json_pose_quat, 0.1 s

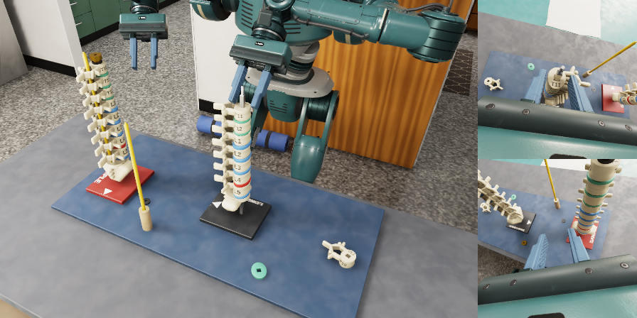R 419 -203 306, 63 35 -69, 50 -87 1, 35. L 504 112 330, 72 -1 -69, -2 -100 0, 38. Base. Camera 1103 405 701, -70 -36 -61, -45 89 0
{"right": {"position": [0.419, -0.203, 0.306], "rotation": [0.097, -0.889, -0.237, -0.380], "gripper": 0.035}, "left": {"position": [0.504, 0.112, 0.330], "rotation": [0.003, 0.921, -0.011, 0.391], "gripper": 0.038}, "base": [0.000, 0.000, 0.000]}

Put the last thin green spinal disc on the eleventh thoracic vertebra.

{"right": {"position": [0.419, -0.203, 0.307]}, "left": {"position": [0.479, 0.119, 0.353], "rotation": [0.005, 0.920, -0.015, 0.391]}}
